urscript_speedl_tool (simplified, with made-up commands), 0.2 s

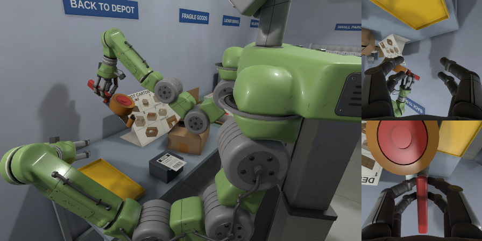R -347 287 906, -28 96 8, -41 -5 -91, 15, tips 18 -15 146, 18 16 146, -18 16 146, -18 -15 146. L -355 369 560, -21 43 88, -97 0 -23, 75, tips 18 46 146, 18 -45 146, -18 -46 146, -18 46 146. Base. Camera 614, 1 41 91, 100 -3 0

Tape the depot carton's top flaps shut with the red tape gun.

right: speedl(in_tool([0.000, 0.000, -0.008, 0.00, 0.00, 0.00]), a=5)
right: rq_move(255)
right: set_thumb([0.000, 0.000, 0.000])
right: set_index([0.000, 0.000, 0.000])
right: set_middle([0.000, 0.000, 0.000])
right: set_ring([0.000, 0.000, 0.000])
left: speedl(in_tool([-0.002, -0.001, 0.008, 0.00, 0.00, 0.00]), a=5)
left: rq_move(103)
left: set_thumb([0.000, 0.000, 0.000])
left: set_index([0.000, 0.000, 0.000])
left: set_middle([0.000, 0.000, 0.000])
left: set_ring([0.000, 0.000, 0.000])
set_base([0.000, 0.000, 0.00])
